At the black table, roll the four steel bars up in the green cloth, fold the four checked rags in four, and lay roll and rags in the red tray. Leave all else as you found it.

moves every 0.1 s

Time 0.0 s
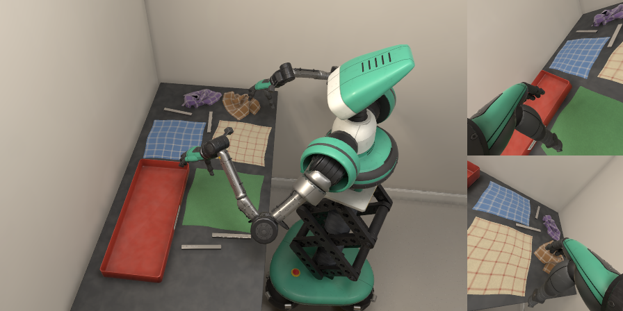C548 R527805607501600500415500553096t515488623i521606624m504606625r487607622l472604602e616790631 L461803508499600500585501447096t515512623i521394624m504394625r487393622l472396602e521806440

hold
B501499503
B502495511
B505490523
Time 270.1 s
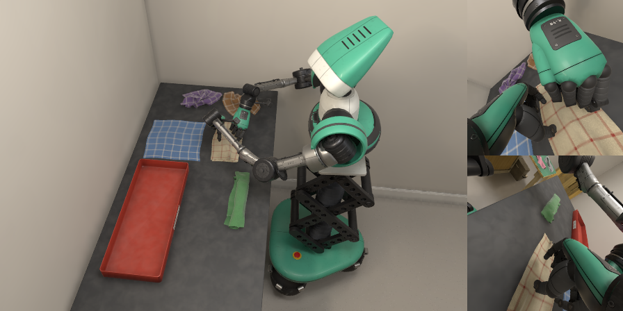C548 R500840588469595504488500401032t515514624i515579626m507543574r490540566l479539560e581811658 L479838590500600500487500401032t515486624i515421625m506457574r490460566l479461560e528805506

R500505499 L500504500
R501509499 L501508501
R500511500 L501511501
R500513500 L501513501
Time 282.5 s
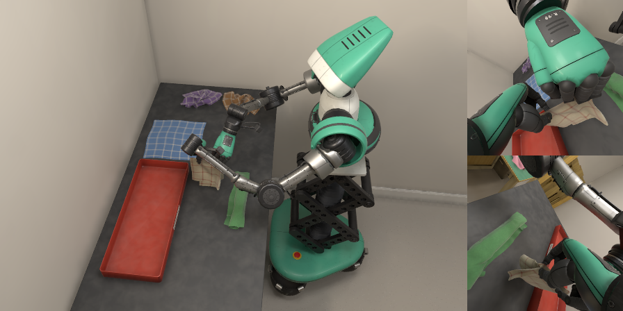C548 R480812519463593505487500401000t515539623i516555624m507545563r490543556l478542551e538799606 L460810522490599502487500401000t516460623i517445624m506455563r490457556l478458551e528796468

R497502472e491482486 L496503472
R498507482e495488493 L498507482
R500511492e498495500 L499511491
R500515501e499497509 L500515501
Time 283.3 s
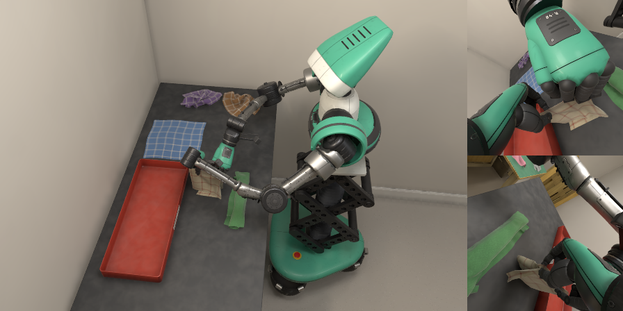C548 R479821514463593505487500401000t515539623i516555624m507545563r490543556l478542551e535794608 L459820517491600501487500401000t516460623i517445624m506455563r490457556l478458551e530799466

R502516514 L502515514500500499500
R502516514500500499500 L502515515500500499500
R502515514500500498500 L502516515500500498500
R502515514 L502516514
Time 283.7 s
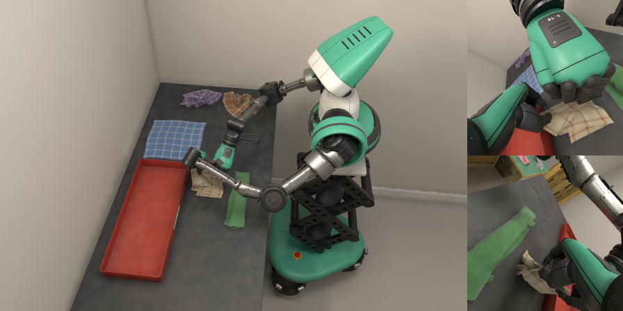C548 R480827520465593505487500401000t515539623i516555624m507545563r490543556l478542551e537798613 L460826523493600501487500401000t516460623i517445624m506455563r490457556l478458551e530801469

R502515514 L502516514499500499500
R502516514500500499500 L502515514499500499500
R502515514499500498500 L502514514500500498500
R502514514 L502513514500500498500
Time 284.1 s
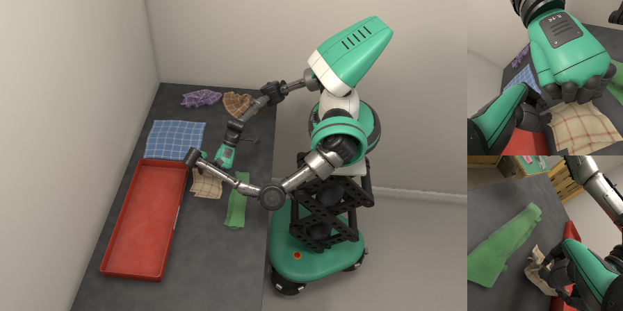C548 R481834525466594504487500401000t515539623i516555624m507545563r490543556l478542551e540801618 L460832528495600501487500401000t516460623i517445624m506455563r490457556l478458551e530803473

R501512515500500499500 L502513514500500498500
R502512514500500499500 L502512515500500498500
R502512515500500498500 L502512515
R502512515e508508509 L501512514500500499500
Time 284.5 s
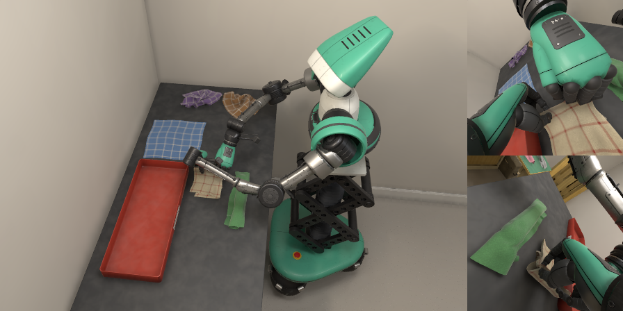C548 R482839531468595504487500401000t515539623i516555624m507545563r490543556l478542551e543803623 L461837534498600501487500401000t516460623i517445624m506455563r490457556l478458551e530804476

R501511515e509508509 L502512515500500498500
R502511514500500499500 L502510514
R502509514 L502508514
R502507513 L502507512
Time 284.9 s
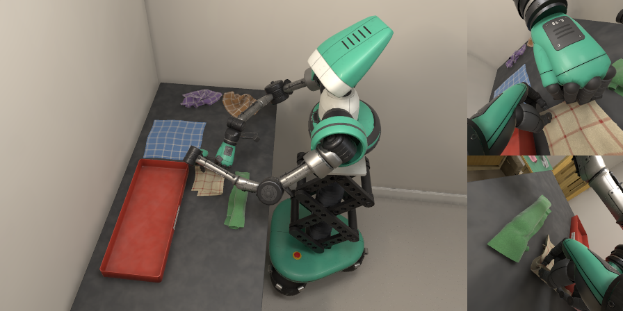C548 R482843536469595504487500401000t515539623i516555624m507545563r490543556l478542551e546806626 L462841539500600500487500401000t516460623i517445624m506455563r490457556l478458551e529805480

R501505511 L502505512
R501504508 L501504509
R501503506 L501502506
L500501503
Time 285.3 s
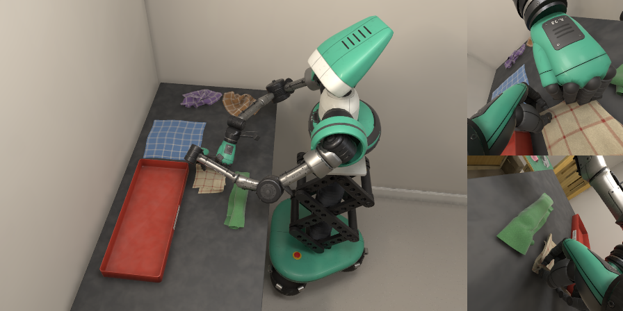C548 R483845540469595504487500401000t515539623i516555624m507545563r490543556l478542551e548807629 L462844543500600500487500401000t516460623i517445624m506455563r490457556l478458551e529806482

L500500501500500500500
hold
hold
hold
R500500501t502519492i503483492m500500501l501500501 Lt502481492i503517492m500500501
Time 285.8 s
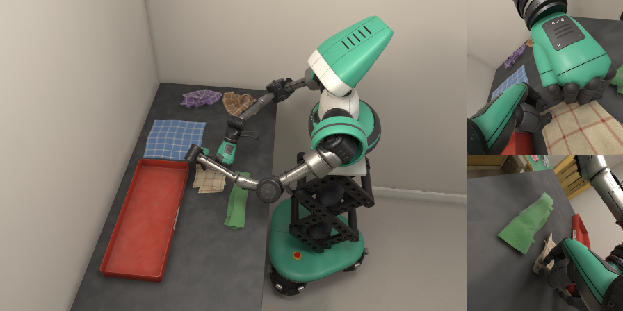C548 R483845541469595504487500401000t515539623i516554624m507545563r490543556l478542551e548807629 L462844544500600500487500401000t516460623i517445624m506455563r490457556l478458551e529806483

Rt504529485i505473485 L500499501t503471486i505527486
R500500502t503523490i504479490 Lt502477489i502522489
R501499502t503518493i503484493m500500499 L501500502t501481492i500519492m500500499
R501500503t502515494i502485494m499500500 L501500503t502483493i502517493m500501500r500500501
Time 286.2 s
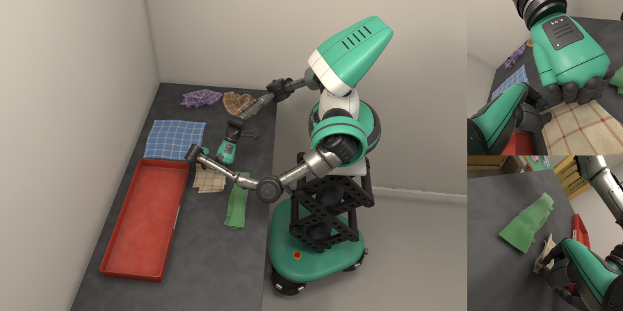C548 R483845541469595504487500401000t515540623i517555624m507545563r490543556l479542552e548807630 L462844544500600500487500401000t516460623i519445624m506455563r490457556l478458551e529806483

R501500503t501507497i501493497m500498503r500499504l500499502 L501500504t501492497i500509497m500501504r500502503l501502502
R500500503t500495501i499504501m500499508r500496505l500498506 L500499503t499505500i498496500m500501508r500501505l501502505
R500499503t500491501i499508501m500499509r500499505l501497505 L500499503t499509501i497492501m500499507r500501505
Rt500489501i498510501r500500503l500499505 Lt499510501i497491501
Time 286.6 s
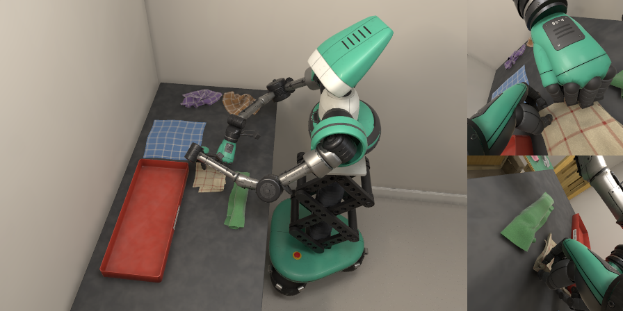C548 R483845542469595504487500401003t515534624i516560625m507543572r490541562l479539557e548807631 L462844545500600500487500401003t515466624i516440625m506455571r490459562l479461556e529806483

R500499502t500491501i499508501r500500502l500499502 L501500503t500509501i498492501m500500502r500500502l500500502
R501500503m500500502r500500502l500500502 Li499495500r500500502
R501499503t500496500i500504500r500500502 L501499503t500505500i500496500m500501501r500500502l500500502
R501499503t500496500i500504500r500500502 L500499503t500504500i500496500m500501501r500500502l500500502
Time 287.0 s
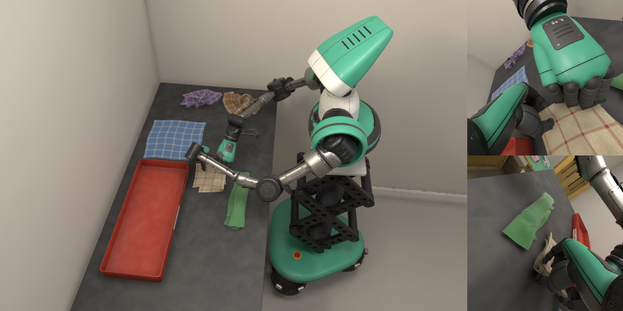C548 R483845543469595504487500401014t515526624i515567625m507543574r490541565l479539559e549807632 L463843546500600500487500401014t515474624i515433625m507456573r490459564l479461558e529806484

R500499503t500496500i500505500 L501498504t500504500i500496500
R500498505 L501498505t500504500i500496500m500500501r500501501
R501496507t501497500i500503500 L501496507i500497500r500501501
R502494510t501496500i500503500 L501495510t500504500i500496500
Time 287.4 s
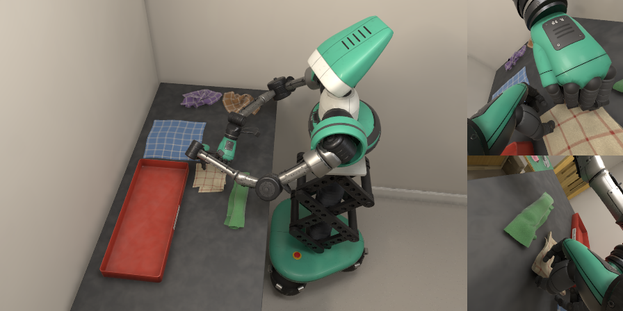C548 R483844546469595504487500401020t515522624i515572626m507543575r490540565l479539559e549806633 L463843549500600500487500401021t515478624i515428625m507456574r490460566l478461559e529806485

R502493512t500497500 L502493511
R502490512t500497500i500503500 L502490512t500503500i500497500
R501486511 L501486510
R501483510t500497500i500502500 L501482509t500502500i500498500
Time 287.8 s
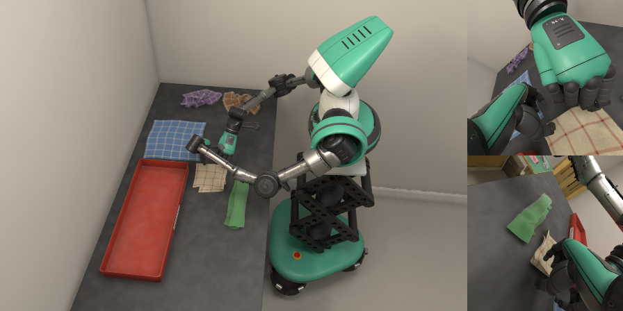C548 R484840550469595504487500401025t515519624i515575626m507543575r490540565l479539559e550805637 L463839553500600500487500401025t515481624i515425625m507456574r490460566l478461559e527805487

R501481511500501499500t500498500 L501480507500499500500
R502481517499503498500t500498500i500502500 L502481506500497500500t500502500
R503484526499505498500 L502485503500494500500i500499500
R504489534498507497500t500499500 L503488501500493500500i500499500
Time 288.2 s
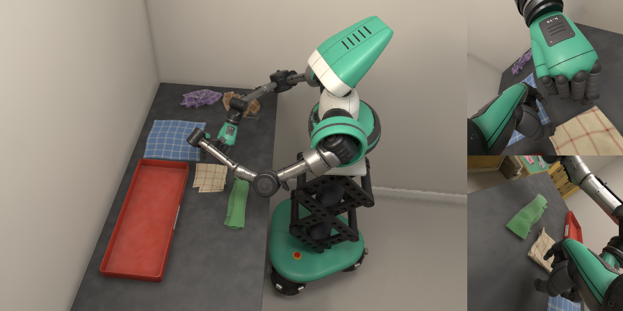C548 R485833558471596504483499402028t515517624i515577626m506543575r490540565l479539559e552802642 L464831555499600500493500400028t515483624i515423625m507456574r490460566l478461559e526803487

R504492539498508497500t500499500 L503491501500491499500t500501500
R504493541497509496500t500499500i500501500 L503492500500491499500t500501500i500499500
R503492541497509496500t500499500 L502493499500490500500
R503492541497510496500t500499500i500501500 L502492499500490500500t501502500i500499500
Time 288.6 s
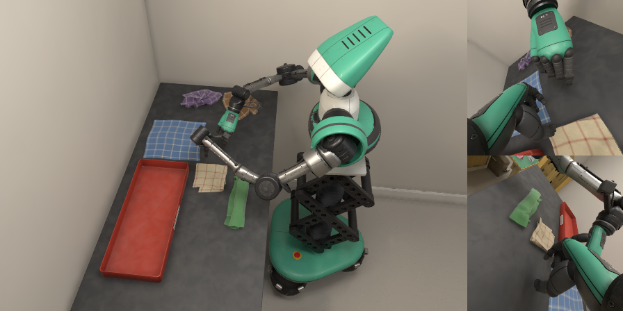C548 R486830572475597503472496404030t515516624i515578626m506543575r490540565l479539559e560801653 L465829555500600500504500400029t515484624i515423625m507456574r490460566l478461559e528805485

R504493541498510496500t500499500 L502493500500490500500i500499500
R504493540498509496500t500498500i500501500 L502493500500491500500t500501500i500499500
R504493539498508496500t500499500 L503493500500491500500i500499500
R503494533498507497500 L502494500500493500500
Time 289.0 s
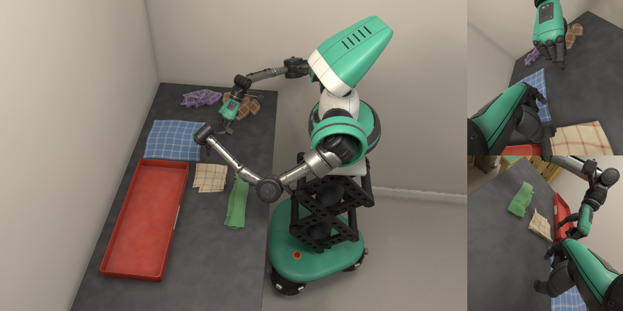C548 R488827590481598503459495409031t515515624i515579626m506543575r490540565l479539559e568797662 L466825555500600500518500402031t515485624i515421625m507456574r490460566l478461559e529806483

R502496525498506498500 L502496500500495500500
R501497514 L501497500500497500500
R501499506
hold
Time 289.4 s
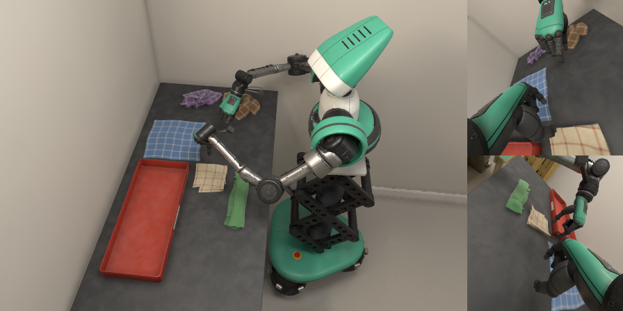C548 R489826595482598502455494411031t515515624i515579626m506543575r490540565l479539559e572795665 L466825555500600500522500402031t515485624i515421625m507456574r490460566l478461559e530806482

hold
R498499503500502499500 L501500501
R495499507500504500500 L503500503500501501500
R490498514499507500500 L506500507500501502500
R487497520498510500500 L508500510500502502500t500499500i500501500
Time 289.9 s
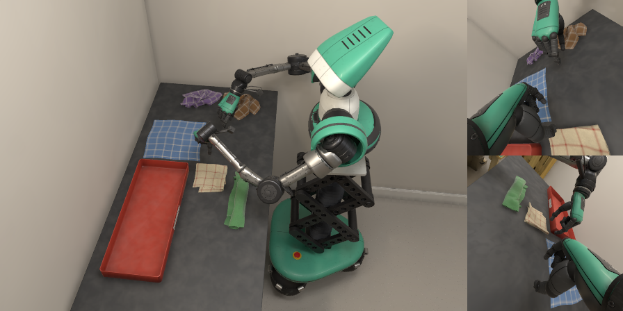C548 R487826598483598502451493413031t515515624i515579626m506543575r490540565l479539559e573795665 L467825556499600500521501402031t515485624i515421625m507456574r490460566l478461559e530807482

R482495527497514500500 L511499513500503503500
R479494531497517501500t500501500i500499500 L513499515500504504500
R476494535497519501500 L515500517500504504500t500495500i500505500
R475494536497519501500e501493504 L515500518500504503500t500498500i500502500
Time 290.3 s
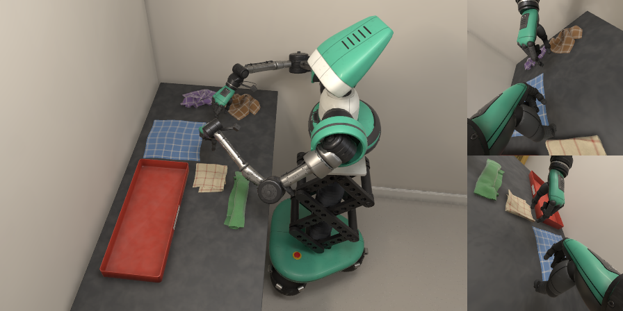C548 R479824610483599502433490426031t515515624i515578626m506543575r490540565l479539559e574793667 L472825562494600500517501401029t515483624i515423625m507456574r490460566l478461559e531809484

R475494537497519501500 L515500518500504504500t500496500i500504500
R475494537497519500500t500501500i500499500 L514499518500504504500t500501500i500501500
R475493536497520500500 L515500518500504504500t500501500i500499500
R475493535497520501500 L515500518500504504500t500500501i500499500
